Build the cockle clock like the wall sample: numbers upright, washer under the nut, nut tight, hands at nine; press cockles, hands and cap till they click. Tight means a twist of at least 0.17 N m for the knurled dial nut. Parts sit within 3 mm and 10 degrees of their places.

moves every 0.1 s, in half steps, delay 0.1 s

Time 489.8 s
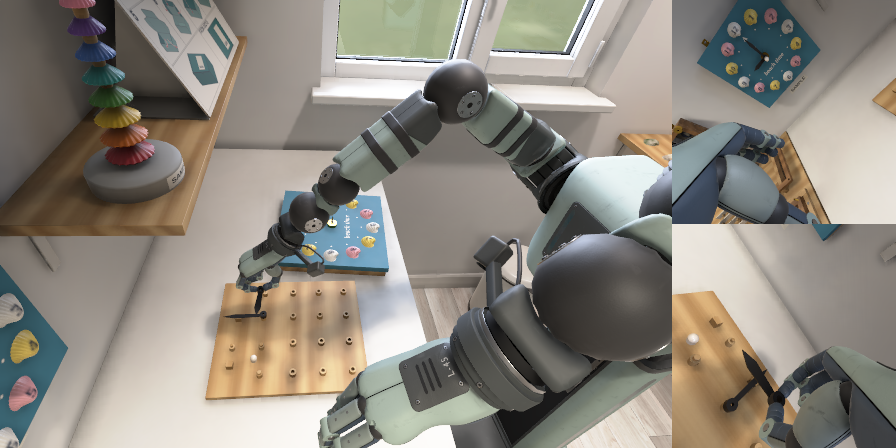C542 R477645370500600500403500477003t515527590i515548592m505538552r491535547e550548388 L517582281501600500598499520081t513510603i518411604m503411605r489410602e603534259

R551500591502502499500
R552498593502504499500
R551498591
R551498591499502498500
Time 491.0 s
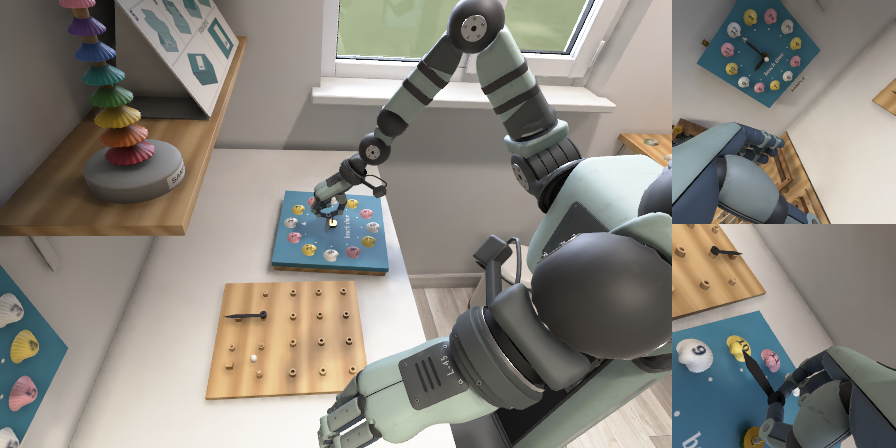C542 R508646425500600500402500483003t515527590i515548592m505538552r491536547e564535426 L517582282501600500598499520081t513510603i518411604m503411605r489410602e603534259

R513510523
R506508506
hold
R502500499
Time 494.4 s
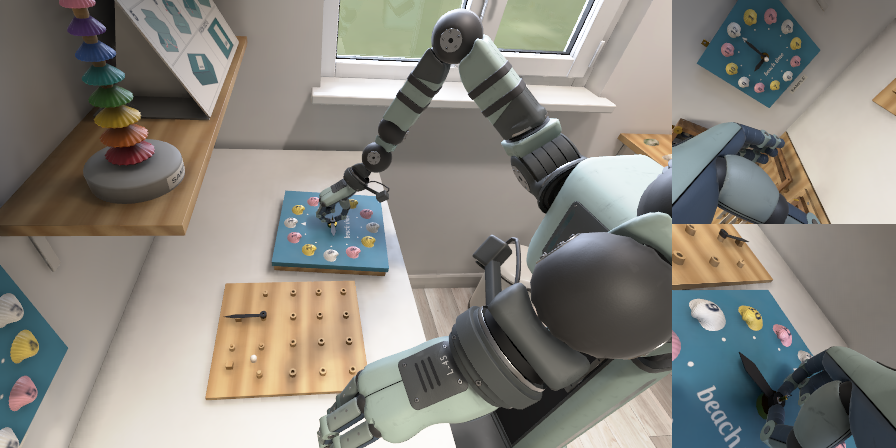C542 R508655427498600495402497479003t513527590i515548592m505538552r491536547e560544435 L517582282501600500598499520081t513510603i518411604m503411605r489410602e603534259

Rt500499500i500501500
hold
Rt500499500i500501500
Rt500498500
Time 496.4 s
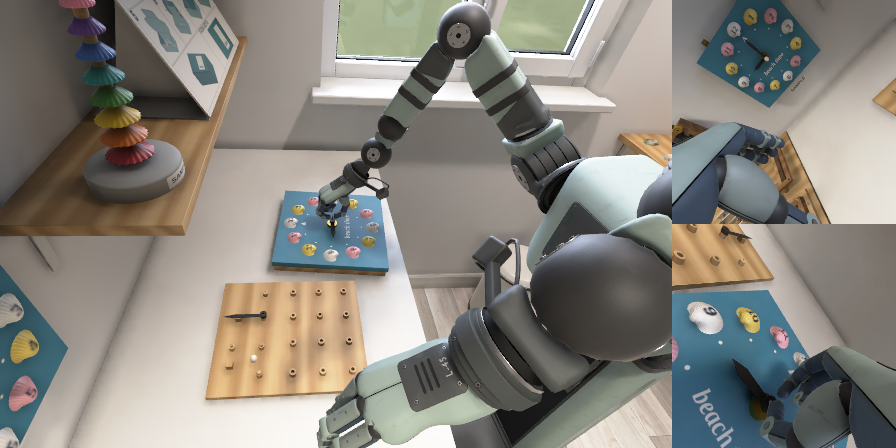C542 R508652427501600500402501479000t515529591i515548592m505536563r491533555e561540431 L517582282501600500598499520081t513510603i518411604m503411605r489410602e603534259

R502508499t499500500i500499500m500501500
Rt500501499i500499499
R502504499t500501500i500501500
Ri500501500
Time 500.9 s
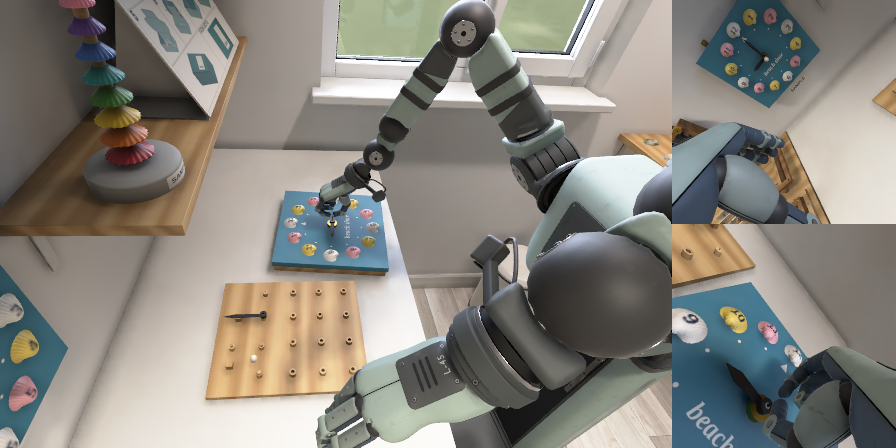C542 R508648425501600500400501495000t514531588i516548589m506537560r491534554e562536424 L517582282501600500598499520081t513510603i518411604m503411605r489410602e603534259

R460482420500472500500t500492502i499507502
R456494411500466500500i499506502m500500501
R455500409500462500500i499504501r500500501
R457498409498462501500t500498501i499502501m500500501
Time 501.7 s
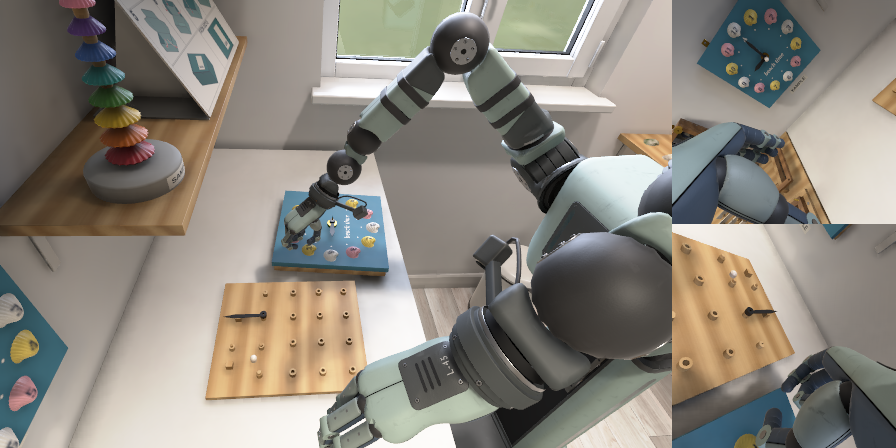C542 R489645390501600500414501449011t514523591i514556592m506537562r491534555e552543408 L517582282501600500598499520081t513510603i518411604m503411605r489410602e603534259

R455498409499462503500
R455498409500460500500
R458504411500462500500
R461514416498462501500
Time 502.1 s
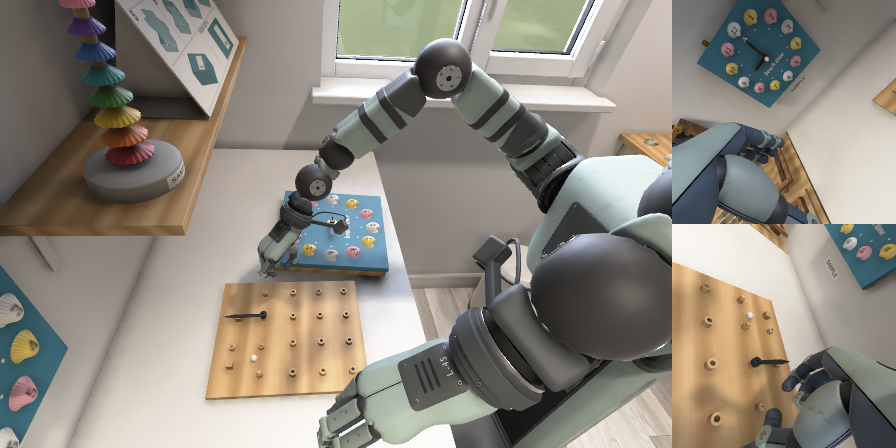C542 R479645370501600501433501426012t514523591i514557591m506537562r491534555e545553401 L517582281501600500598499520081t513510603i518411604m503411605r489410602e603534259

R474530443498462501500
R487542473498462501500
R495536491498462501500
R500522500500464500500
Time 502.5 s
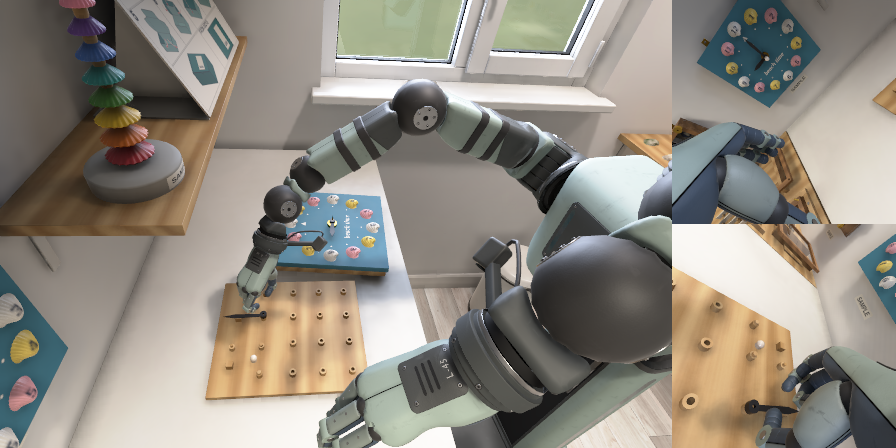C542 R474653359501600500456501410012t514523591i514557591m506537562r491534555e539568399 L517582281501600500598499520081t513510603i518411604m503411605r489410602e603534259

R501508504501478502500
R503500501
hold
hold
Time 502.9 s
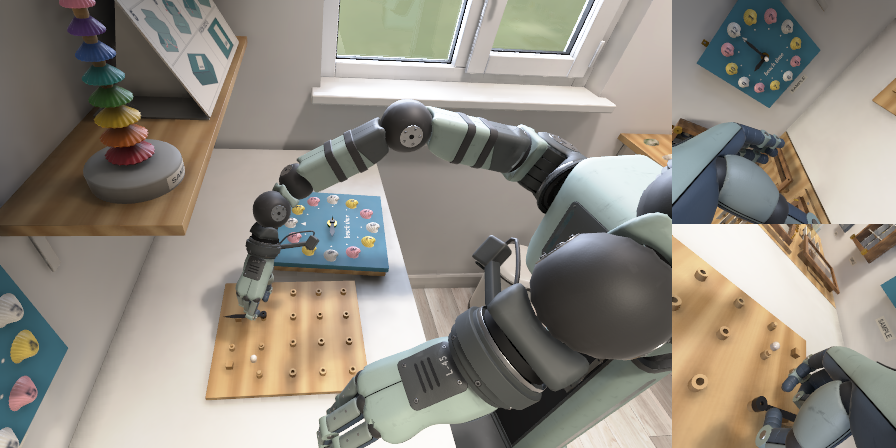C542 R474655360500600500468501405012t514523591i514557591m506537562r491534555e537572400 L517582281501600500598499520081t513510603i518411604m503411605r489410602e603534259

hold
hold
R504512499
R504524499498500501500
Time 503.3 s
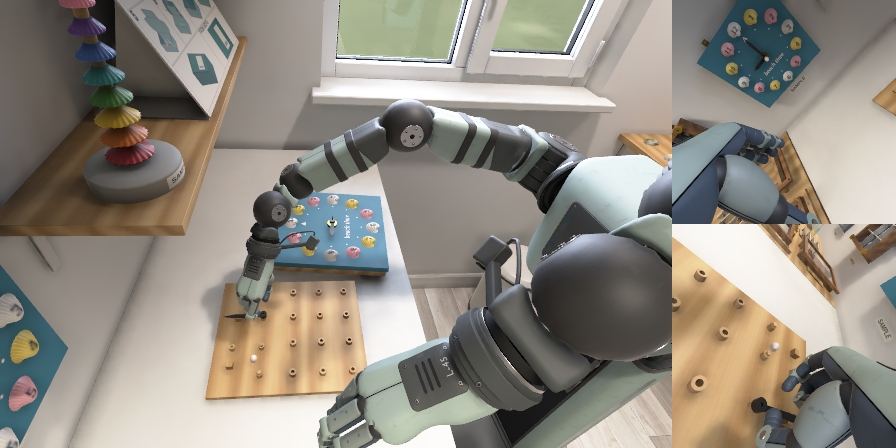C542 R474656359500600500468500405012t514523591i514557591m506537562r491534555e537572400 L517582281501600500598499520081t513510603i518411604m503411605r489410602e603534259

R504528499
R503524501
R502516499
R502510499
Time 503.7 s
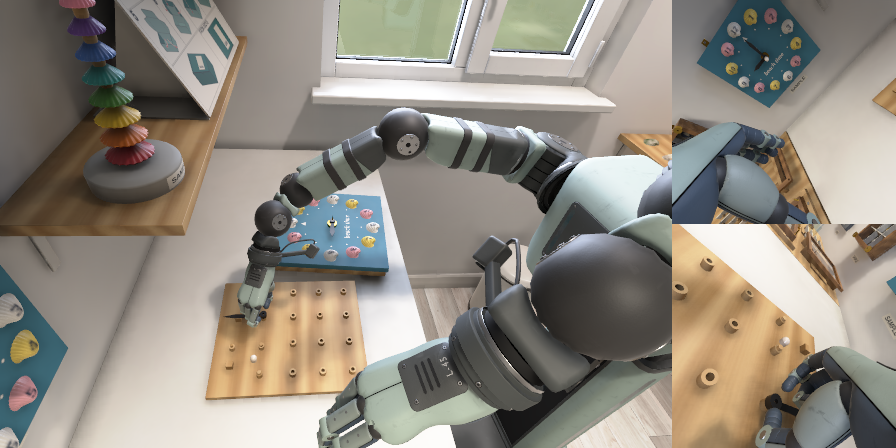C542 R474661359500600500468500405012t514523591i514557591m506537562r491534555e536576400 L517582281501600500598499520081t513510603i518411604m503411605r489410602e603534259

hold
R503500501
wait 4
R504498501
R505498503
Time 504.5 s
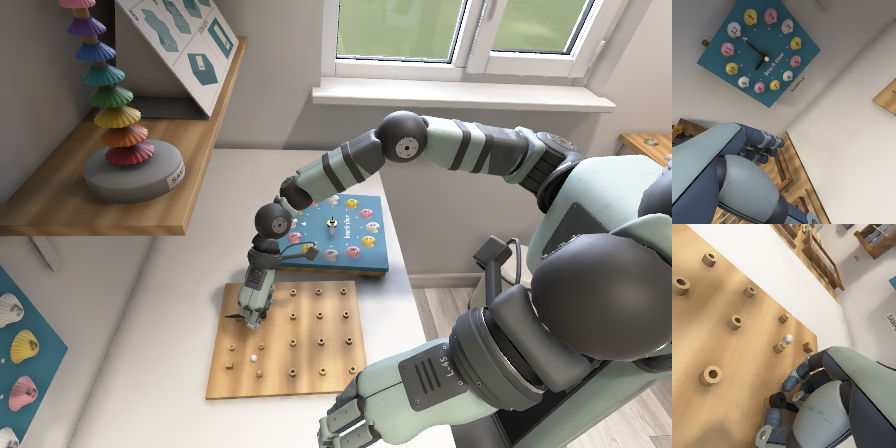C542 R474662359500600500468500405012t514523591i514557591m506537562r491534555e536577400 L517582281501600500598499520081t513510603i518411604m503411605r489410602e603534259

hold
R503498501
hold
Rt500502500i500498500
Rt500505500i500495500
hold
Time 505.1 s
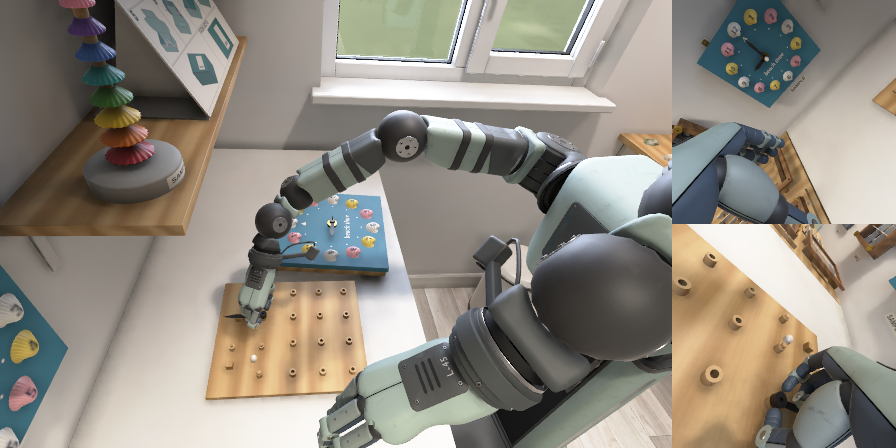C542 R474662359500600500468500405010t514523591i514556592m506537562r491534555e536577400 L517582281501600500598499520081t513510603i518411604m503411605r489410602e603534259

Ri501495500
Ri501495500
Ri501495500
Rt500498499i500499499
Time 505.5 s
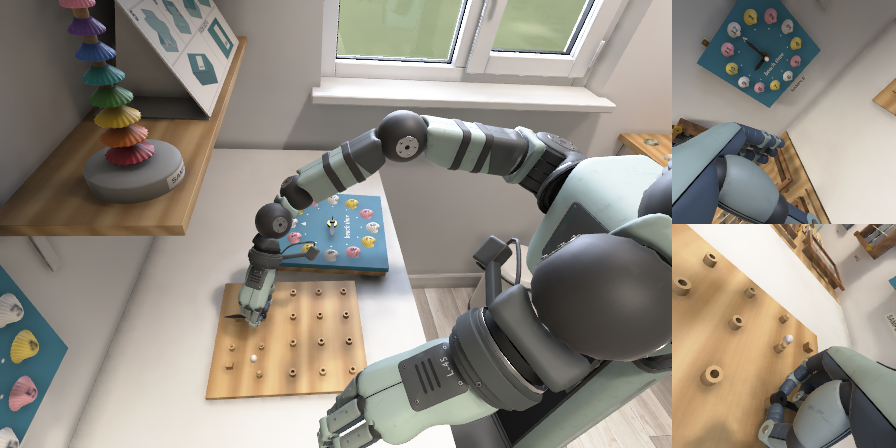C542 R474662359500600500468500405004t514527591i515550592m506537562r491534555e536577400 L517582281501600500598499520081t513510603i518411604m503411605r489410602e603534259

Rt501501498i500498498m500500499r500500499
Rt501504497i500496497m500500497r500500497
Ri501495497
Rt500505499i501494498m500500497
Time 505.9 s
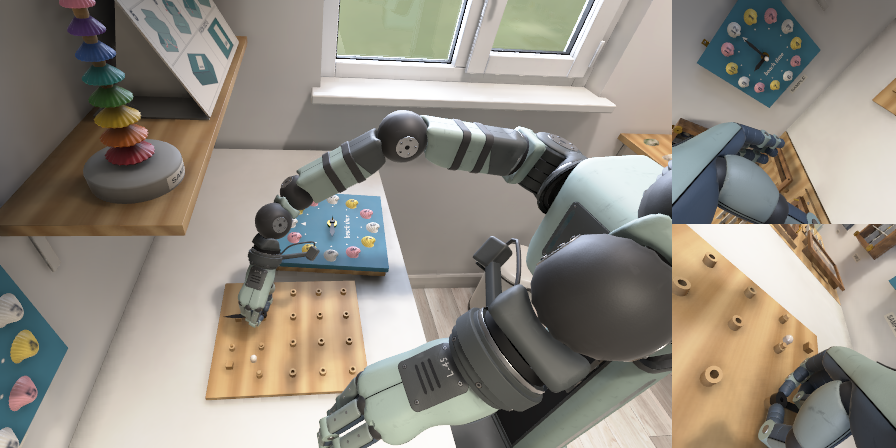C542 R474662359500600500468500405003t515527589i515549591m506537560r491534553e536577400 L517582281501600500598499520081t513510603i518411604m503411605r489410602e603534259

R503496501m500500497r500500498
R503494501r500500498
R503490501t501505498i501494497m500500497r500500498
R504486501t501506498i501493497r500501498
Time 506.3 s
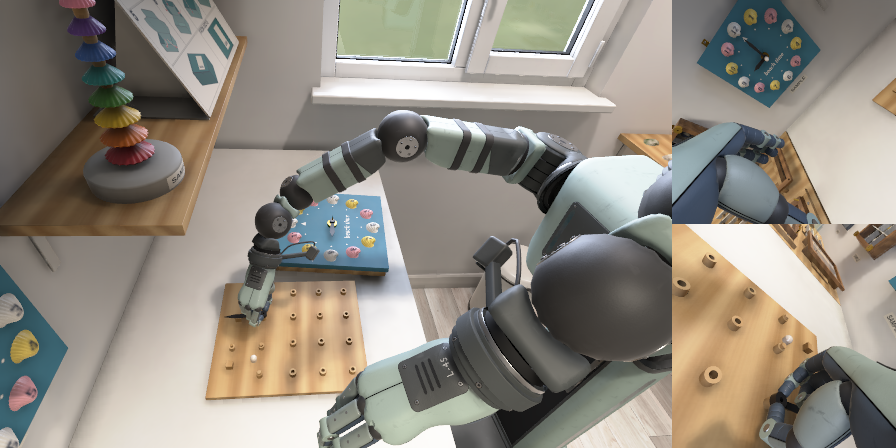C542 R474661359500600500468500405003t514527590i515549592m506537557r491534551e537576400 L517582281501600500598499520081t513510603i518411604m503411605r489410602e603534259

R504478501m500500498r500501498
R503466503m500500498r500501498
R504446507
R512434517
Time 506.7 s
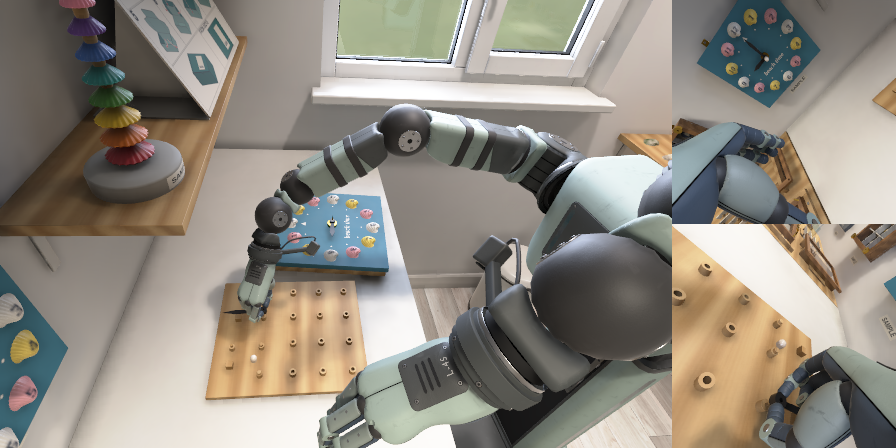C542 R474655360500600500468500405003t514527590i515548592m506537554r491535549e538571401 L517582281501600500598499520081t513510603i518411604m503411605r489410602e603534259

R526444544500502500500m500501499r500501499
R540464574500504500500
R547482590
R551494595500502500500
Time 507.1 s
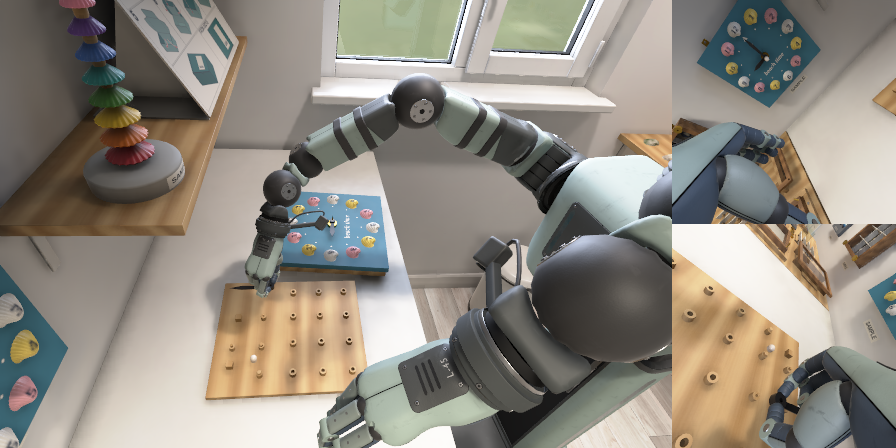C542 R480645370500600500466499406003t514527590i515548592m506538553r491536548e543557407 L517582281501600500598499520081t513510603i518411604m503411605r489410602e603534259

R549500596502504499500
R548500594501504497500
R550500593499504498500
R550500593
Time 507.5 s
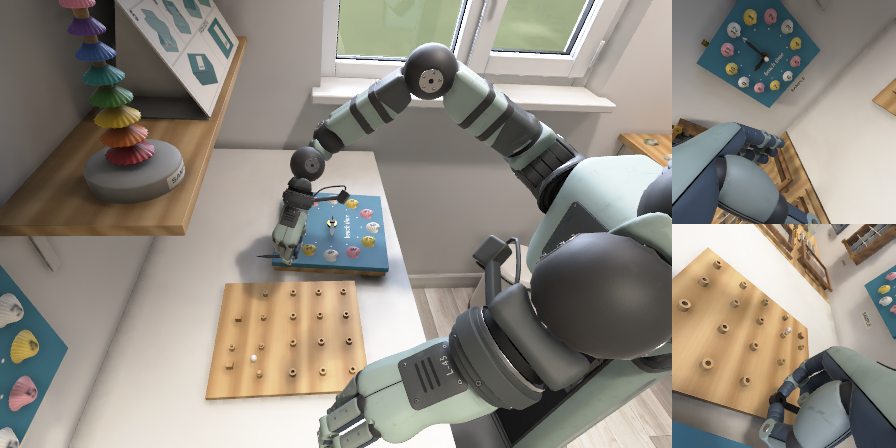C542 R490645390500600500464500407003t514527590i515548592m506538553r491536548e548551417 L517582282501600500598499520081t513510603i518411604m503411605r489410602e603534259

R550498593500502500500
R550498593502504499500
R550498593
R547500590500504500500
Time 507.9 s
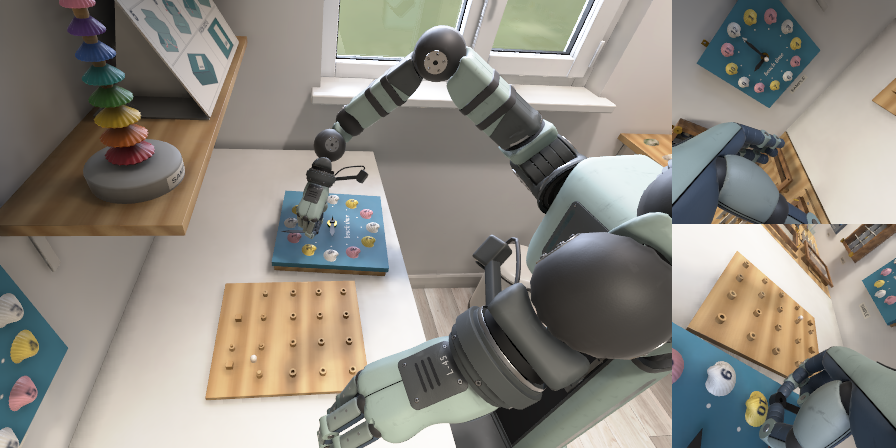C542 R500645410500600500461500408003t514527590i515548592m506538553r491536548e553547427 L517582282501600500598499520081t513510603i518411604m503411605r489410602e603534259

R540502575500504500500
R531506559
R519510534500502500500
R510510513500504500500
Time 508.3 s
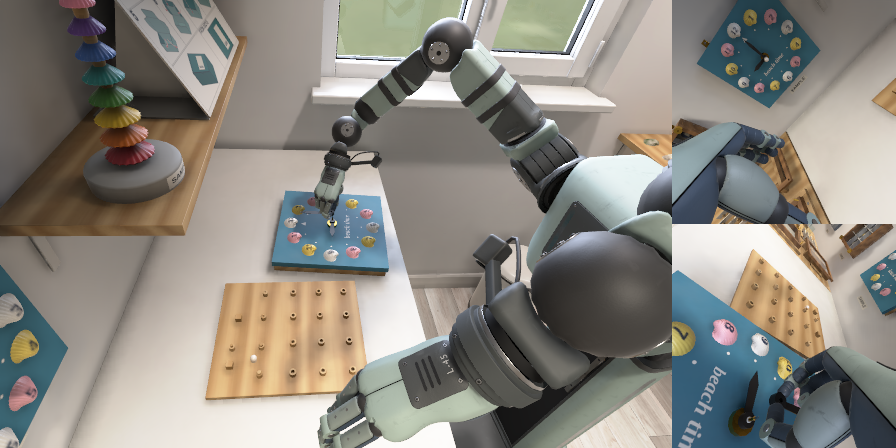C542 R508646425500600499459500409003t514527590i515548592m506538553r491536548e556548434 L517582282501600500598499520081t513510603i518411604m503411605r489410602e603534259

R505506503
hold
hold
hold
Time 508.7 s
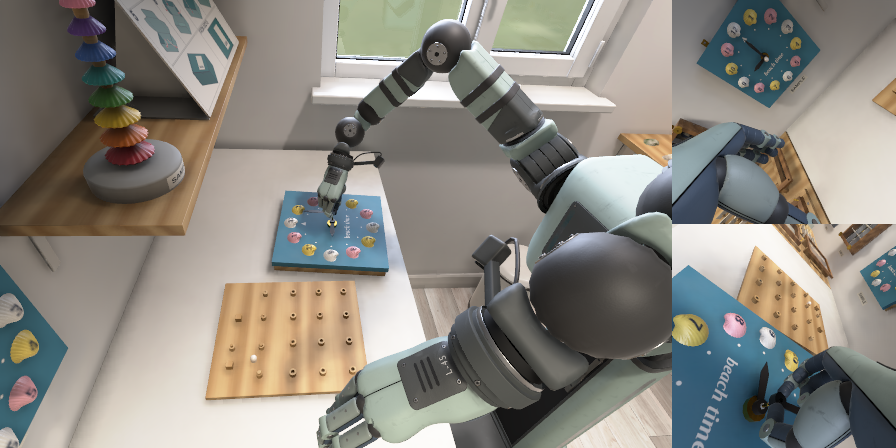C542 R509648426500600499458500409003t514527590i515548592m506538553r491536548e556548434 L517582282501600500598499520081t513510603i518411604m503411605r489410602e603534259

hold
hold
hold
R501498497
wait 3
R501500497500502500500
R499502498499506503500
R499502498497508505500
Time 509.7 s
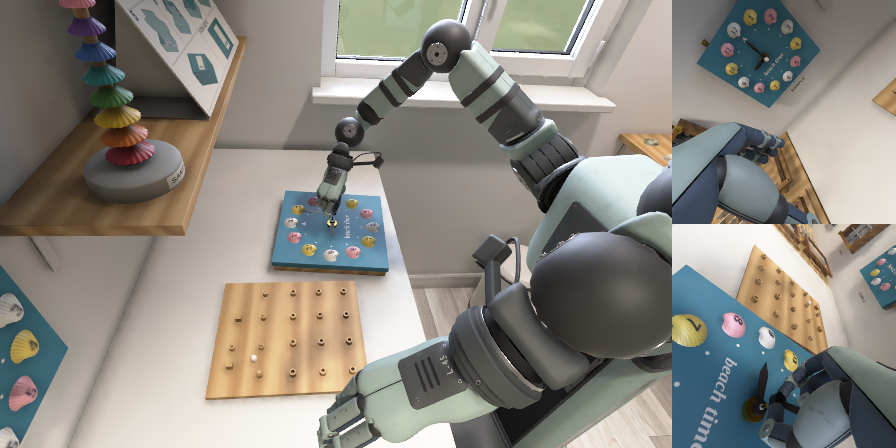C542 R508648426499600499456499410003t514527590i515548592m506538553r491536548e556548434 L517582282501600500598499520081t513510603i518411604m503411605r489410602e603534259

R500504500
R502506499
R501508497
R501506497
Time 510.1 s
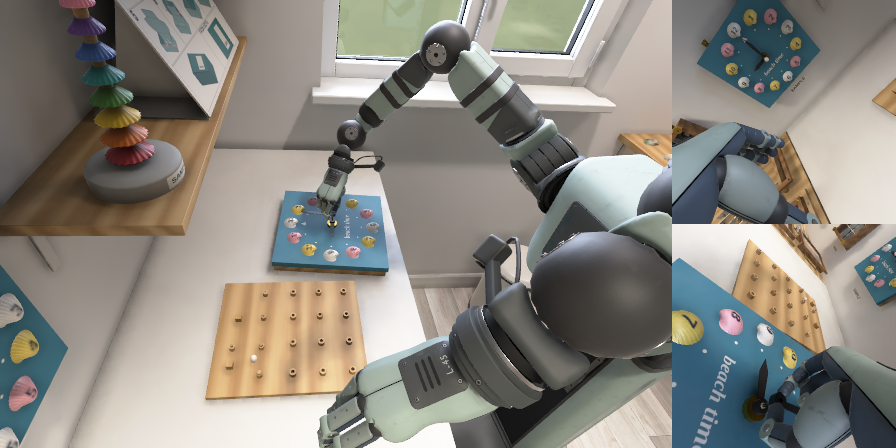C542 R508650426498600498454498411003t514527590i515548592m506538553r491536548e556549435 L517582282501600500598499520081t513510603i518411604m503411605r489410602e603534259

R502506499t500506498i502493496r500501499
R502504499
R502504499
R502506499
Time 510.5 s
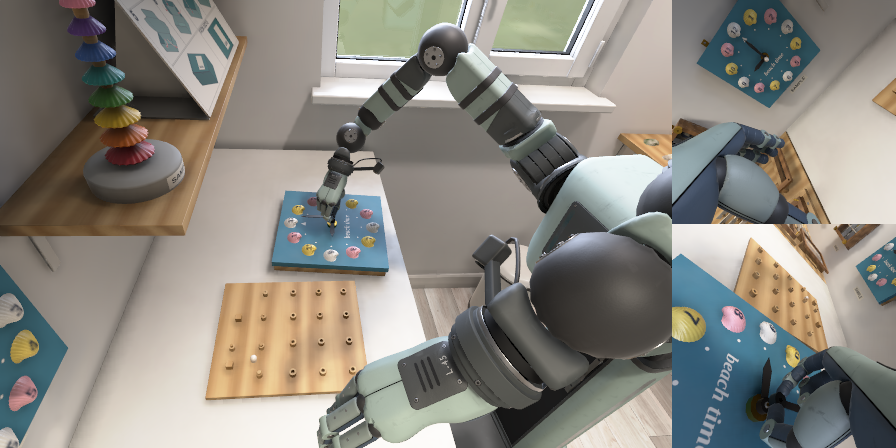C542 R508651426498600498454498411003t514527590i517548592m506538553r491537547e555550435 L517582282501600500598499520081t513510603i518411604m503411605r489410602e603534259

R504506499
R504506499
R502504499
R502504499
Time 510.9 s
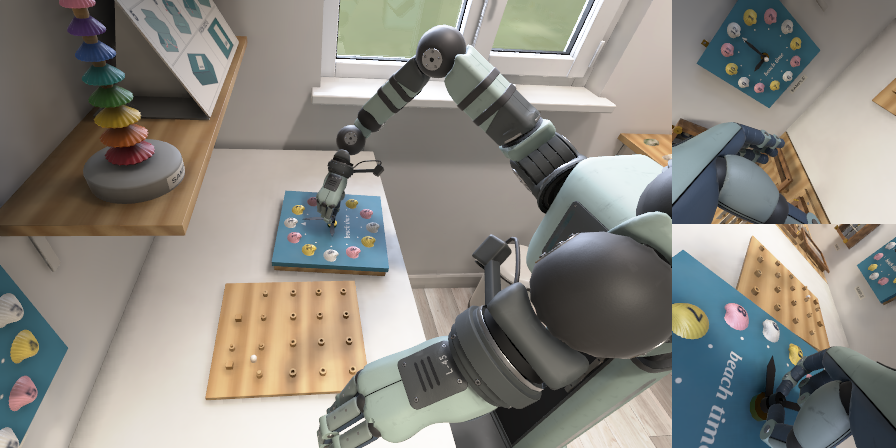C542 R508653426498600498454498411003t514527590i517548592m506538553r491537547e554551436 L517582282501600500598499520081t513510603i518411604m503411605r489410602e603534259

hold
hold
R502498499t501505498i500495497
Rt500502499i500498499
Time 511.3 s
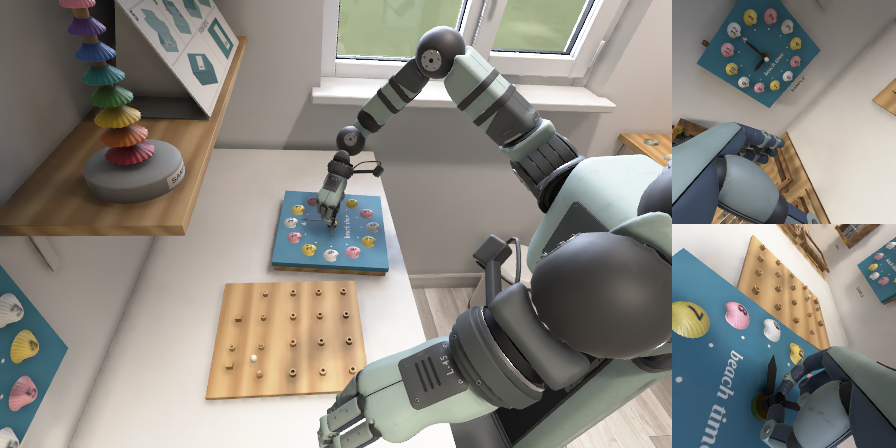C542 R508653426498600498454498411003t514527590i517548592m506538553r491537547e554551436 L517582282501600500598499520081t513510603i518411604m503411605r489410602e603534259

Rt500499500i500501500
hold
Rt500499500i500501500
R504496499t500499500i500501500
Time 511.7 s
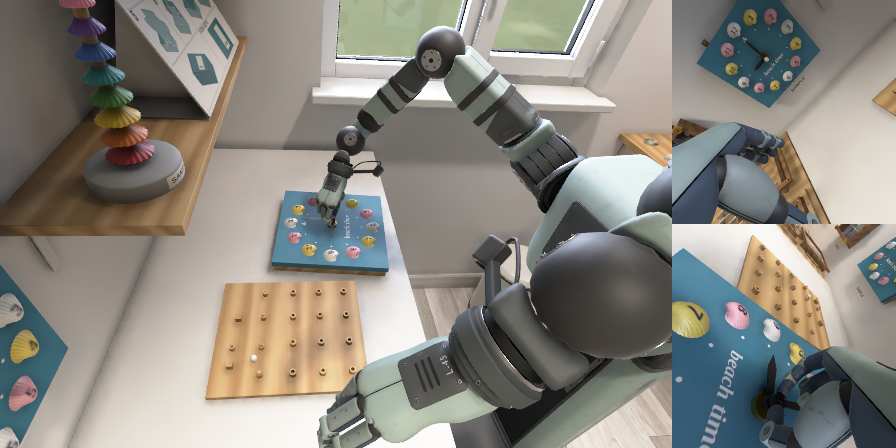C542 R508653426498600498454498411005t513526590i517550592m506538553r491537547e554551436 L517582282501600500598499520081t513510603i518411604m503411605r489410602e603534259

R504494499t500496500i500503500
R502490499
R502486499t500498500i499504500m500499502r500499502
R502482499t501501500m500499505r500498505
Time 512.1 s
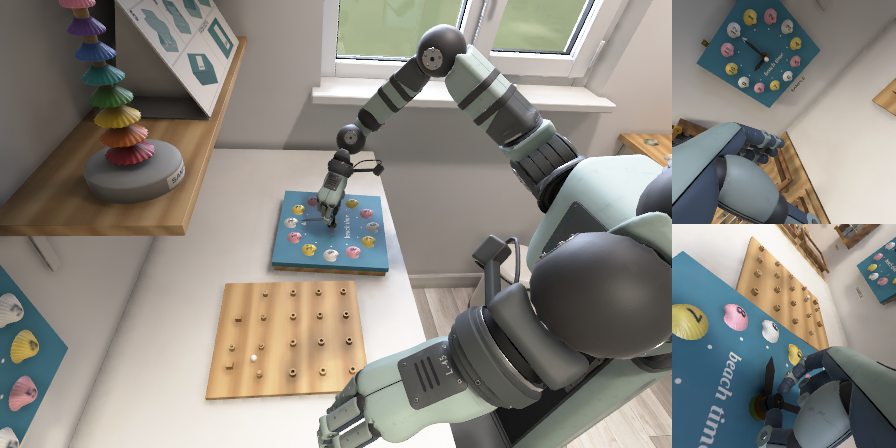C542 R508651426498600498454498411010t513522590i516553592m506538554r491536548e555550435 L517582282501600500598499520081t513510603i518411604m503411605r489410602e603534259

Rt501502500m500498506r500498505
Ri499500500m500499506r500498506
hold
Rm500500503
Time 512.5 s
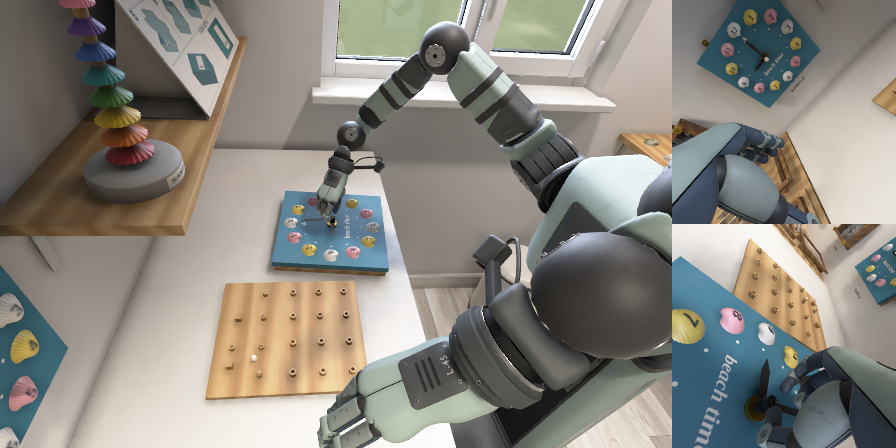C542 R508650426498600498454498411008t514524590i515554592m506536561r491534554e555549435 L517582282501600500598499520081t513510603i518411604m503411605r489410602e603534259

Rt500501500i500498500r500500502
R502496499501500497500t500504500i500495500
R500496500503502497500t500504500i500495500
R499496498503508497500t500504500i500496500
R502498499502514499500
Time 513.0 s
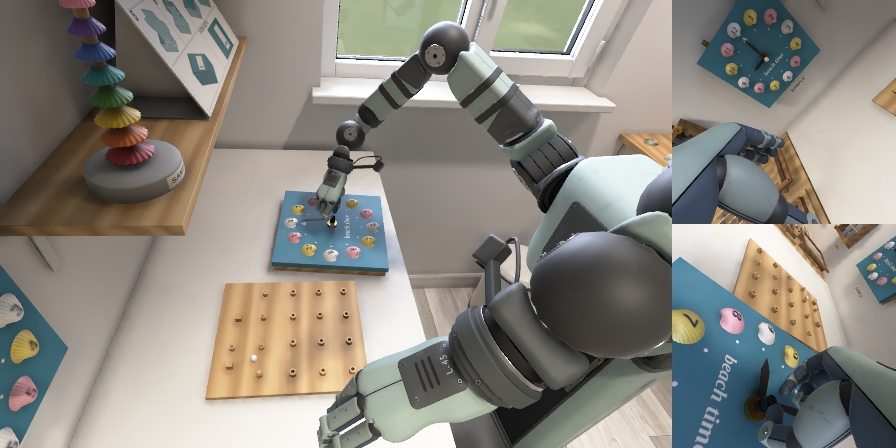C542 R508650426500600500453500412003t514527590i515550592m506536562r491534556e555549434 L517582282501600500598499520081t513510603i518411604m503411605r489410602e603534259

R504498499500518500500
R504500501500518500500t500502500i500499500
R502504499t500498499i500499499
R502508499500504500500t501501499i501496498m500500499r500500499
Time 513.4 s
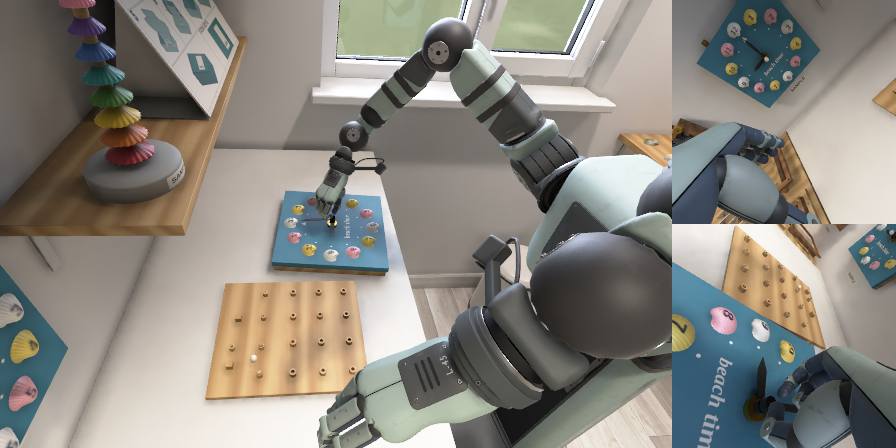C542 R508650426500600500443500418000t514530590i515548592m506536562r491534556e556547434 L517582282501600500598499520081t513510603i518411604m503411605r489410602e603534259

R502506499t500501500i500499500m500501500
R502504499t500501500i500499500
Rt500504499i500498499m500500499r500500499
Rt500502501i500502501m499500501r500500501
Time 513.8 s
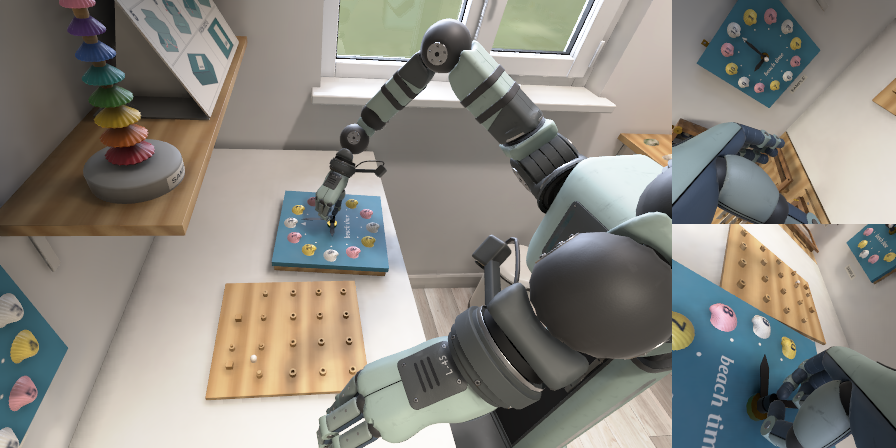C542 R508651426500600500443500418000t515530590i516546591m506537562r491534555e556548434 L517582282501600500598499520081t513510603i518411604m503411605r489410602e603534259

Rt500501501
hold
Ri499503502
hold
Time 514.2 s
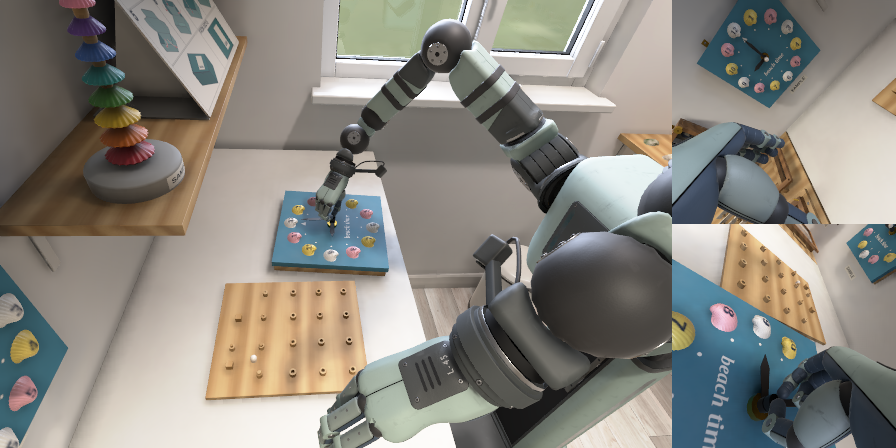C542 R508651426500600500443500418000t515532590i516547591m505537563r491534556e556548434 L517582282501600500598499520081t513510603i518411604m503411605r489410602e603534259

hold
hold
hold
Rt500499501
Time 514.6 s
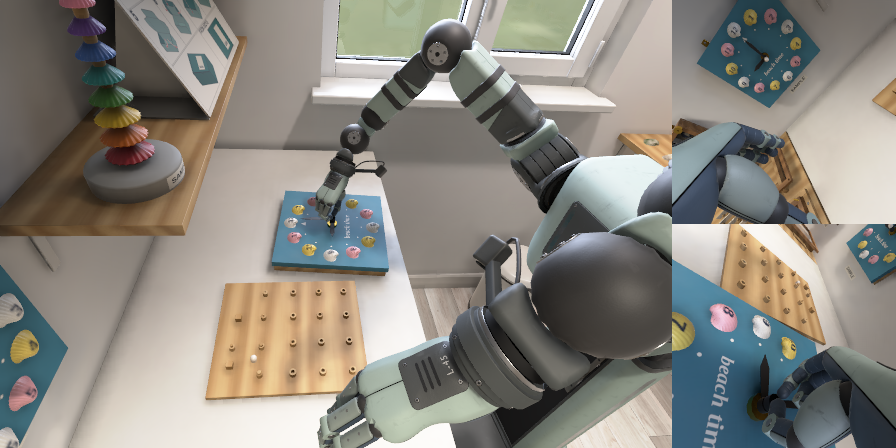C542 R508651426500600500443500418000t515532590i515547592m505537563r491534556e556548434 L517582282501600500598499520081t513510603i518411604m503411605r489410602e603534259

hold
hold
Ri499502501
hold
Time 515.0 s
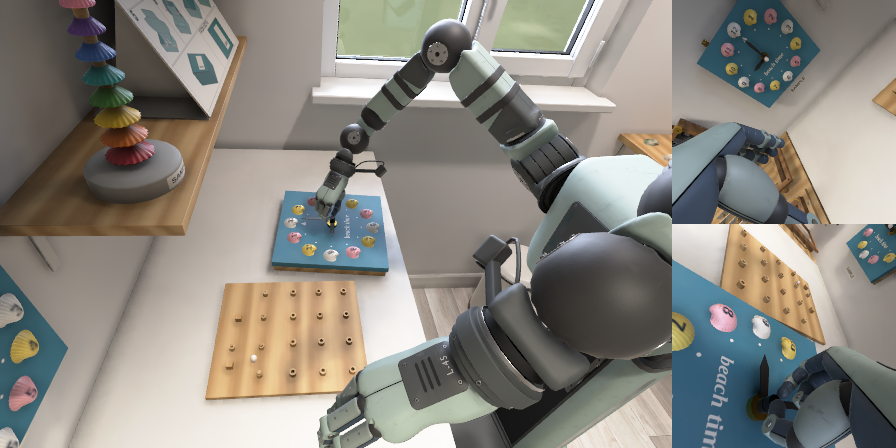C542 R508651426500600500443500418000t515531591i515548592m505537563r491534556e556548434 L517582282501600500598499520081t513510603i518411604m503411605r489410602e603534259

Ri500501500
R502502499i500499499
R504506499
R504510501
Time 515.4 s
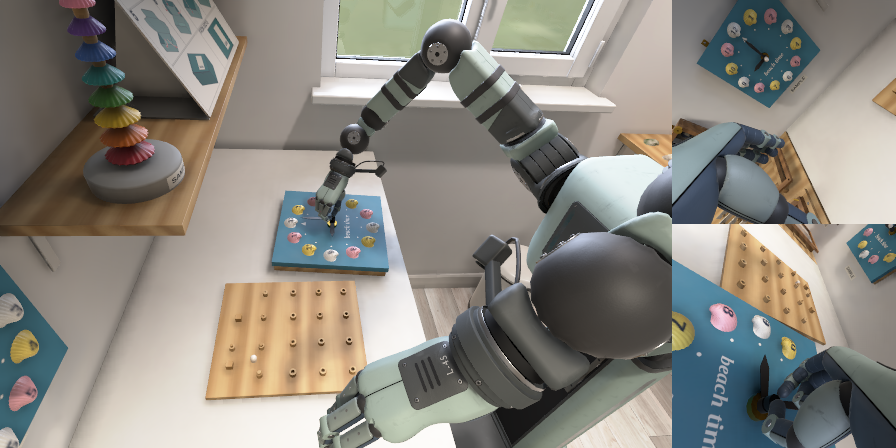C542 R508651426500600500443500418000t515531590i515549592m505537563r491534556e556548434 L517582282501600500598499520081t513510603i518411604m503411605r489410602e603534259

R506514500i500499500
R506518500t500499500i500499499
R506522500t501502500i501496499m500500499r500500499
R507520502t501503500i501495498m500500497r500500497
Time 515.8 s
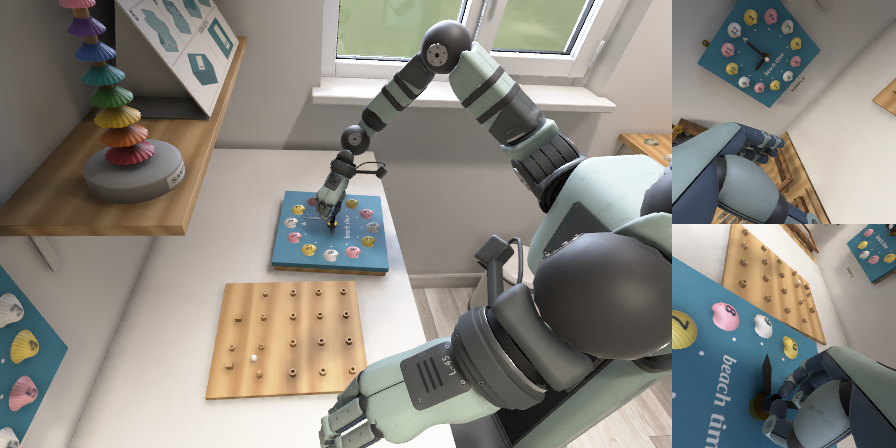C542 R508652426500600500443500418000t514531588i515549591m505537563r491534556e555549434 L518582281501600500598499520081t513510603i518411604m503411605r489410602e602534259

hold
Rt502504501i501494497m500500497
Ri501493497m500500497r500500498
R504514501
R502502499t501501502i500497498m501500500r500500499
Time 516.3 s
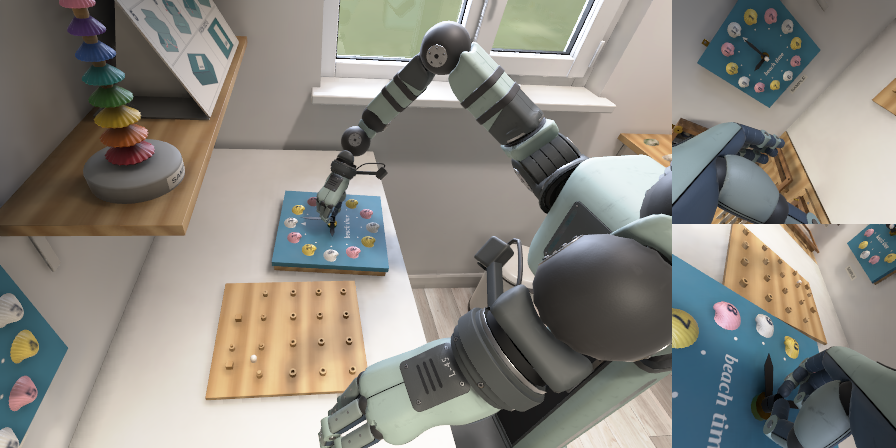C542 R508652426500600500443500418000t514532587i515549592m505537558r491534552e555549434 L518582281501600500598499520081t513510603i518411604m503411605r489410602e602534259

R499486498t501495503i500503499m500499503r500500502
R496470493t501491503i499507500m500500504r500500504
R493460477t500491502m500499503
R486468448501504502500t500495501m500500502
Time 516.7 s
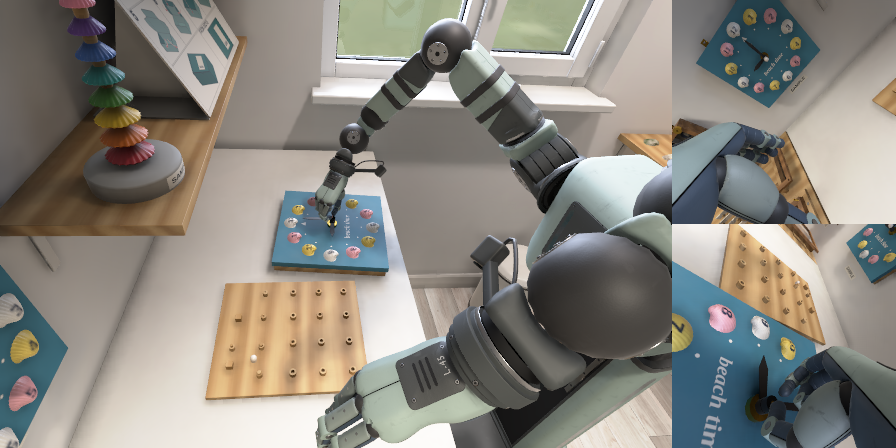C542 R507649425500600500442500418006t514526590i515553591m505536561r491533554e557545432 L517582282501600500598499520081t513510603i518411604m503411605r489410602e603534259

R475482420500508500500
R464492404502512499500
R462498397500518500500
R463500394500520500500
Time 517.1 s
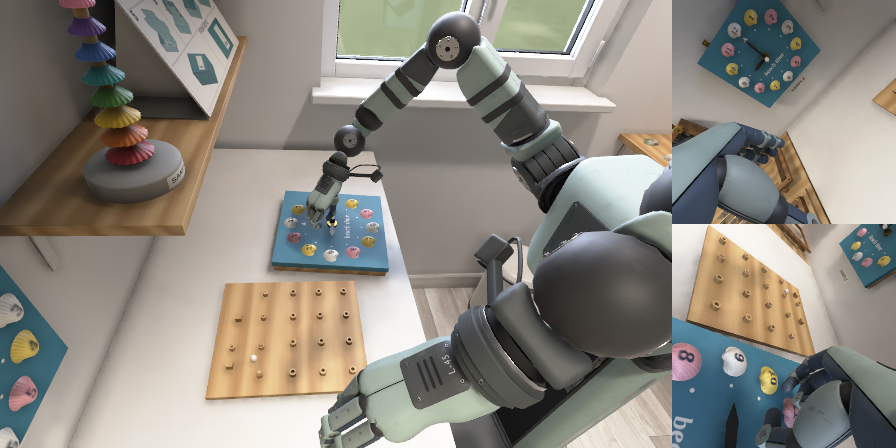C542 R500645408501600500437501422010t514523591i514556592m505536562r491534556e554543420 L517582282501600500598499520081t513510603i518411604m503411605r489410602e603534259

R463498396501522502500
R462498397501522502500
R463500396500520500500
R462498397500520500500
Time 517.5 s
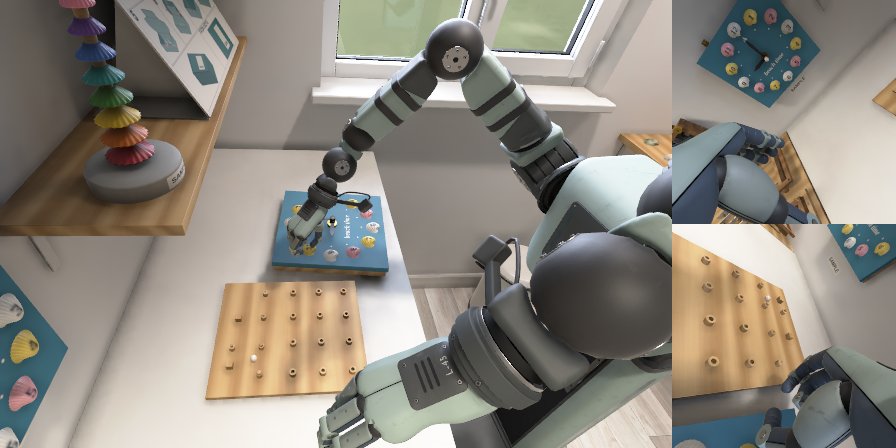C542 R491645383501600500425501434010t514523591i514556592m505536562r491534556e552543404 L518582281501600500598499520081t513510603i518411604m503411605r489410602e603534259

R462500397501522502500
R462498397499522503500
R463498396498520501500
R464498398500520500500
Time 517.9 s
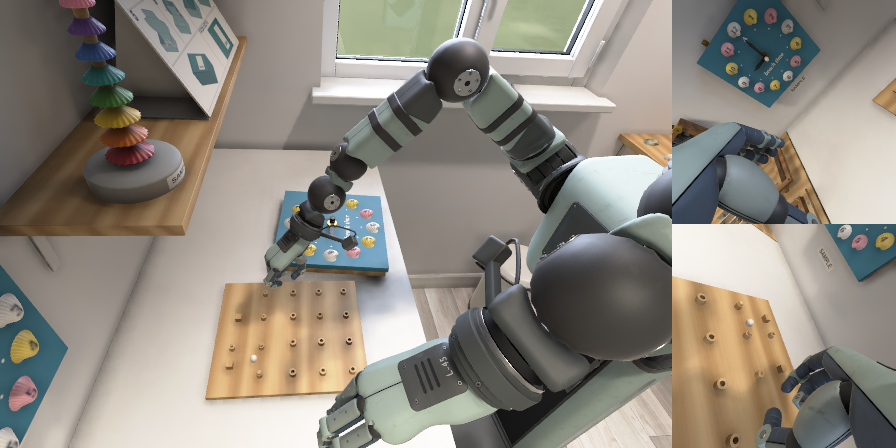C542 R483645364500600500416500445010t514523591i514556592m505536562r491534556e550547389 L517582281501600500598499520081t513510603i518411604m503411605r489410602e603534259

R462502399500522500500
R463512401499522503500
R468524411499522503500
R480540443500520500500
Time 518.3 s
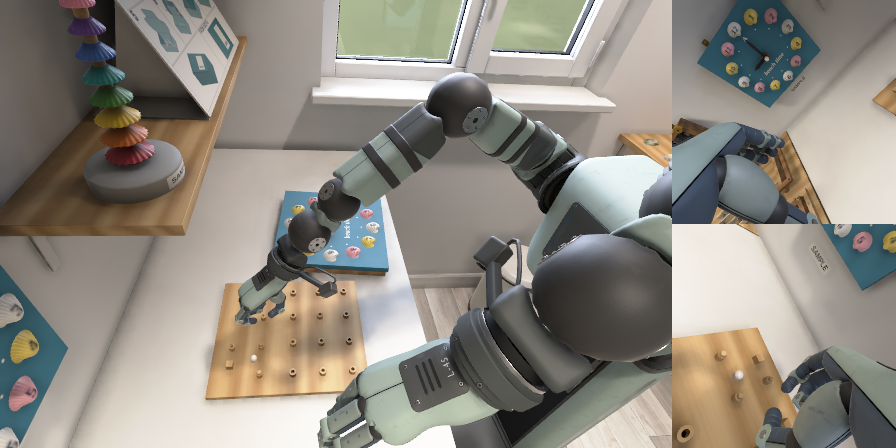C542 R475647342500600500409500459010t514523591i514556592m505536562r491534556e549557375 L517582281501600500598499520081t513510603i518411604m503411605r489410602e603534259

R492550475500520500500e485556478
R499542496499520503500e487540492
R501524504499518503500e493526492
R501508504500512500500e499514496
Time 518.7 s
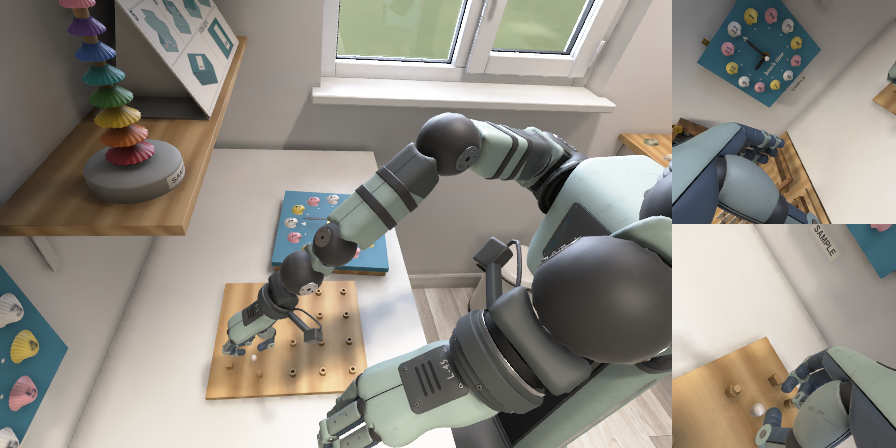C542 R472656337500600500404500473010t514523591i514556592m505536562r491534556e547565372 L517582281501600500598499520081t513510603i518411604m503411605r489410602e603534259

hold
hold
hold
hold
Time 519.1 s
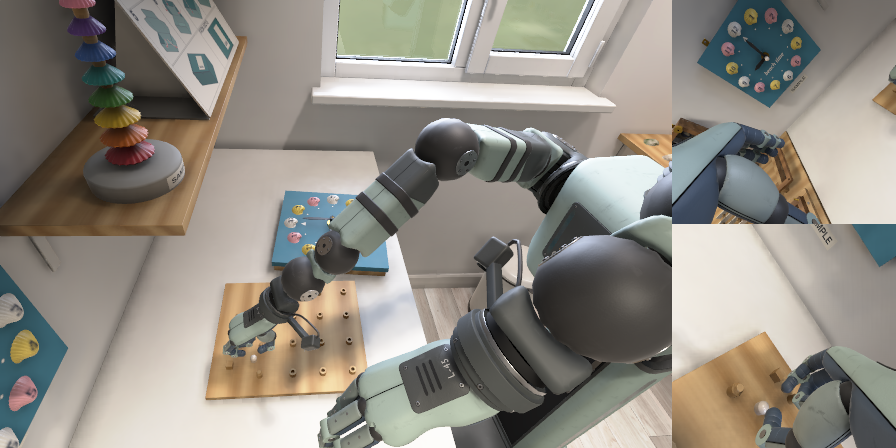C542 R473657337501600500403501476010t514523591i514556592m505536562r491534556e547566371 L517582281501600500598499520081t513510603i518411604m503411605r489410602e603534259

hold
hold
R502498506
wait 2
R503500501
R503510501499500503500
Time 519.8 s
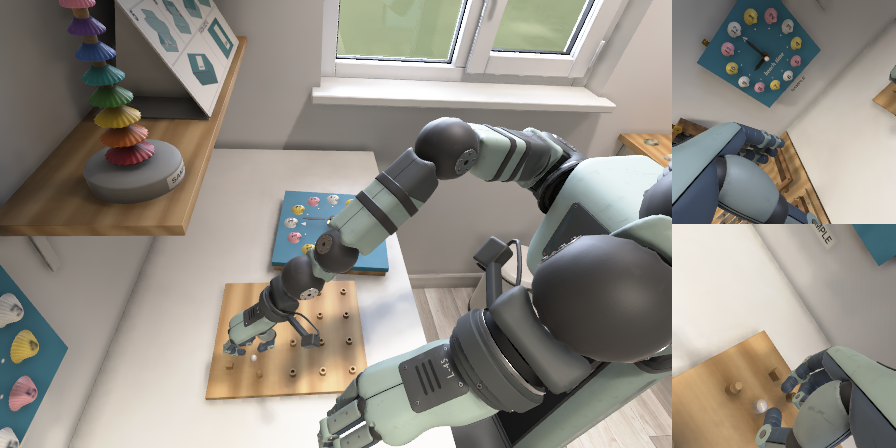C542 R472657337501600500403501476010t514523591i514556592m505536562r491534556e547566372 L517582281501600500598499520081t513510603i518411604m503411605r489410602e603534259

R503520501
R503524503
R501522502
R503516501
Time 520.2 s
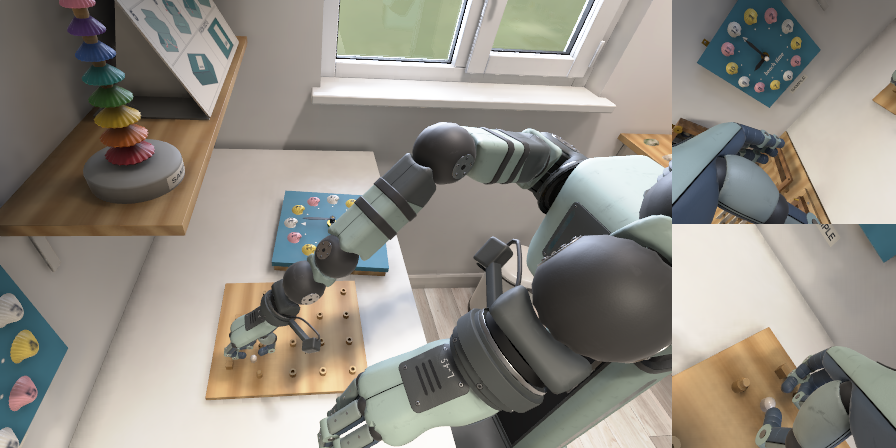C542 R473661337500600500403500476010t514523591i514556592m505536562r491534556e546569371 L517582281501600500598499520081t513510603i518411604m503411605r489410602e603534259

R503510501
hold
hold
hold
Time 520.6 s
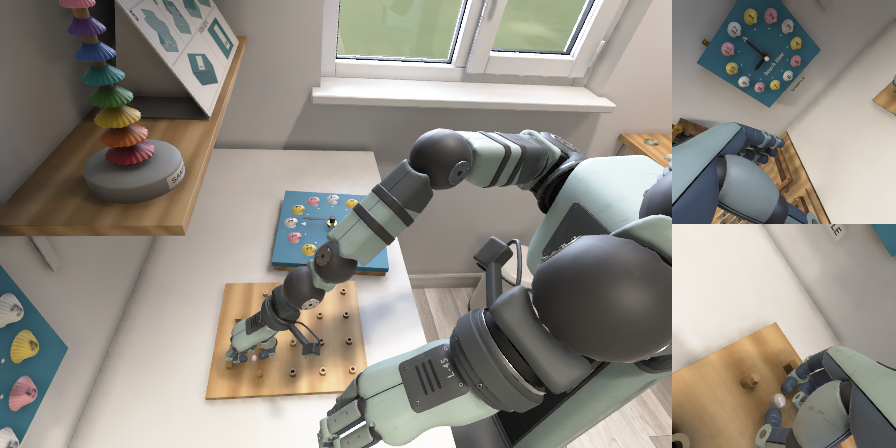C542 R473663337500600500403500476010t514523591i514555591m505536562r491534556e546570371 L518582281501600500598499520081t513510603i518411604m503411605r489410602e603534259

Rt500502500i500498500
Rt500505500i500495500
hold
Ri501495500
Rt500502500i501495500
